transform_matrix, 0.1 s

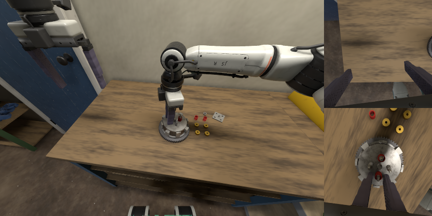R 445 -32 87, 0 0 -100, -99 -17 0, 26. L 463 269 252, 0 0 -100, 0 -100 0, 128. Base. Head 0 46. Camera 151 0 456, 70 0 -72, 0 -100 0
right matrix: 0.169 -0.986 -0.001 0.445 -0.986 -0.169 0.002 -0.032 -0.002 0.001 -1.000 0.087; gripper: 0.026
left matrix: 1.000 0.001 0.000 0.463 0.001 -1.000 -0.001 0.269 0.000 0.001 -1.000 0.252; gripper: 0.128
base: 0.000 0.000 0.000
head: -0.001 0.799

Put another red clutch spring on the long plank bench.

right matrix: 0.169 -0.986 0.000 0.445 -0.986 -0.169 0.004 -0.032 -0.004 0.000 -1.000 0.083; gripper: 0.000
left matrix: 1.000 0.001 0.001 0.463 0.001 -1.000 0.000 0.269 0.001 0.000 -1.000 0.252
head: -0.001 0.796
